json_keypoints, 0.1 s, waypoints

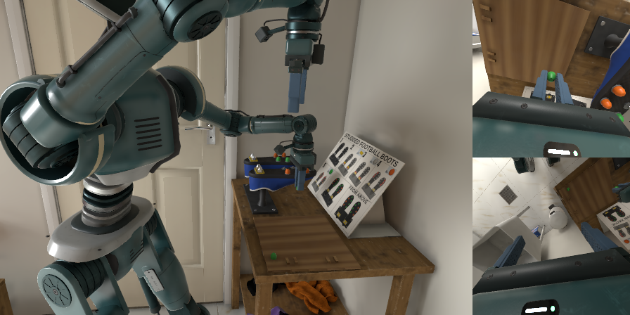R 413 52 487, 0 0 -100, 0 100 0, 110. L 414 380 163, 1 -1 -100, -39 92 -1, 17. Base. Camera 475 -613 583, -26 91 -32, 96 28 2
{"right": {"points": [413.3, 52.1, 607.0, 413.3, -12.8, 487.0, 413.3, 117.2, 487.1]}, "left": {"points": [412.8, 380.6, 282.7, 406.5, 396.7, 162.6, 420.7, 362.8, 162.9]}, "base": [0.0, 0.0, 0.000]}

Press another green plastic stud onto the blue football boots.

{"right": {"points": [413.1, 52.3, 607.4, 413.1, -12.7, 487.5, 413.1, 117.3, 487.4]}, "left": {"points": [401.9, 428.4, 303.7, 398.8, 437.7, 183.7, 406.7, 419.3, 183.8]}, "base": [0.1, -0.1, 0.000]}
